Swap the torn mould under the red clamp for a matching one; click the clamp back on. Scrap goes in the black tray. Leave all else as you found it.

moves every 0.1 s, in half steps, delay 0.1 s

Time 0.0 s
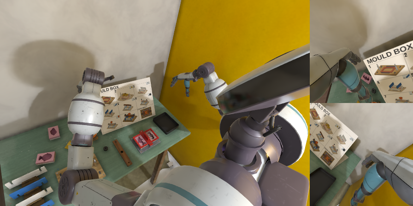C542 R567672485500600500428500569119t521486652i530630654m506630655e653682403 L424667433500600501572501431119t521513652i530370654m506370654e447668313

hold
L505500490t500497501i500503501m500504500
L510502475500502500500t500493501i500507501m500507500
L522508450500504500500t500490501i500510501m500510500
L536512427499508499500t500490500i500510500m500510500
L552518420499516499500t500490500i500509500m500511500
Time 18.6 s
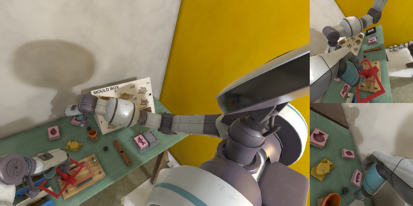C542 R406700423506594533402499520092t521502653i530614655m506614654e538672406 L423677328500600500460500408006t521455653i530429654m506428654e438637198

R457534574504490499500e474462516
R472554555503494500500
R486556529
R494542514
R498524504
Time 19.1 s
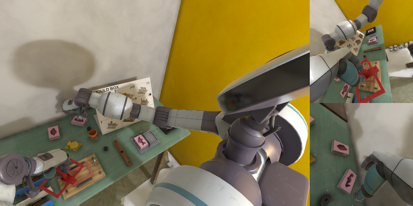C542 R398709437506593535401501515092t521502653i530614655m506614654e532666407 L423677328500600500460500408006t521455653i530429654m506428654e438637198

hold
hold
hold
R504516499t500498500i500501500m500502500
R507530496i500502500m500503500
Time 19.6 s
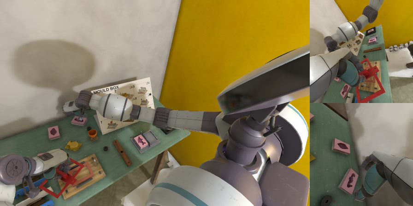C542 R397712438505593536401500515092t521502653i530614655m506614654e533667406 L423676328500600500460500408006t521455653i530429654m506428654e438637198

R509546498t500498500i500502500
R504548499
R501546499i500501500
R500534500
R500518500
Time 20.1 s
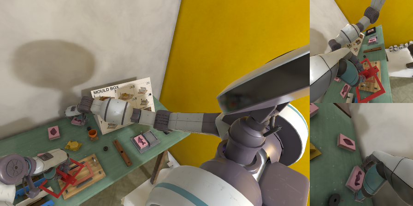C542 R399722437505593535401500515097t521499653i530616655m506617654e534670404 L423677328500600500460500408006t521455653i530429654m506428654e438637198

hold
hold
hold
Rt500504500i500497500m500496500
Rt500505500i500495500m500495500
Rt500505500m500495500
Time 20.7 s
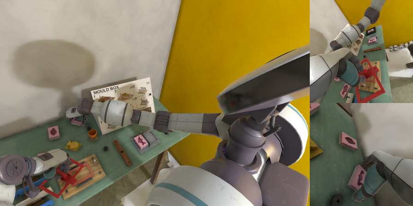C542 R399724437505593535401500515093t521501653i530615655m506614654e534671403 L423677328500600500460500408006t521455653i530429654m506428654e438637198

Rt500505500i500495500m500495500
Rt500505500i500495500m500495500
Rt500505500i500495500m500495500
Rt499500500i500499500m500499500
Rt500508500i500495500m500498500
Rt501518500i500489500m500495500
Rt501526499i500485500m500492499
R500490500t501524499
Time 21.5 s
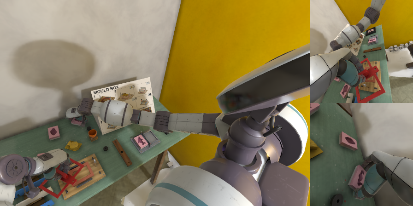C542 R399724437505593535401500515078t521509653i530607655m506608655e534671403 L423677328500600500460500408006t521455653i530429654m506428654e438637198

R500474500t501524498i499484499m500490499
R500448500i499483499
R501420499
R509404483500502500500i500484499e503484521
R522406461499506499500e509494516
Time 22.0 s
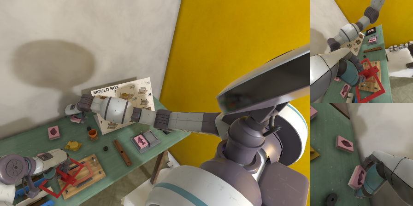C542 R399712437505593536401499515076t522510654i530607655m506607654e535668407 L423677328500600500460500408006t521455653i530429654m506428654e438637198

R537432437497512500500e518516502
R551462419497516500500
R561486410499516499500
R565496408499518499500 Lm500509496
R574500414499520499500
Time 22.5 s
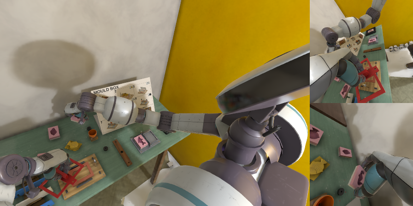C542 R411699419508594534403499525076t522510654i530606655m506607654e543677404 L423677328500600500460500408006t521455653i530429654m506428654e438637198

R579502420499520499500
R588502431499520499500e545540478
R596502443497522497500
R603502458497522497500
R606504469499522496500
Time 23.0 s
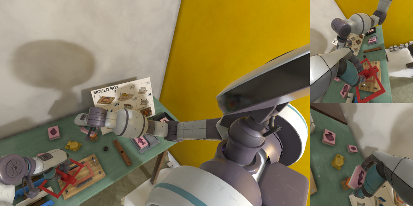C542 R434699401513594530409499542076t522510653i530606655m506607654e556689398 L423676328500600500460500408006t521455653i530429654m505429654e438637198

R611502483500522497500
R612502496500520497500e571526501
R613502509499520496500e576520509
R611502521499520496500
R611502527500518497500
